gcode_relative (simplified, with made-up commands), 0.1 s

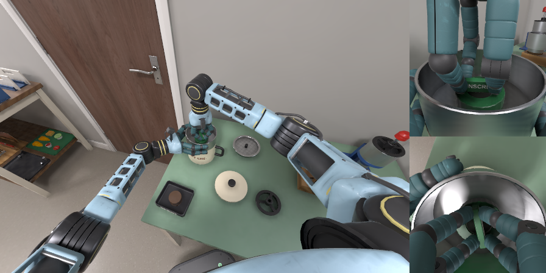R 551 -154 134, 0 0 -100, -10 -99 0, 2, tips 18 -10 131, 19 8 130, -19 14 131, -19 -4 130. L 550 -141 122, 11 -99 -9, -99 -11 1, 112, tips 18 72 126, 19 -67 130, -19 -66 130, -19 71 128. Base. Head -19 49. Camera 128 -26 636, 62 -21 -76, -32 -95 0

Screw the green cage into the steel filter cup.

T1 G91 G1 X0.2 Y0.6 Z-0.8 A0.0 B0.0 C-2.3 S0.0
T2 G91 G1 X0.0 Y0.0 Z0.0 A0.0 B0.0 C0.0 S105.9
T2 M100 (index) 0.0 -1.6 0.2
T2 M100 (middle) 0.0 -1.0 1.4
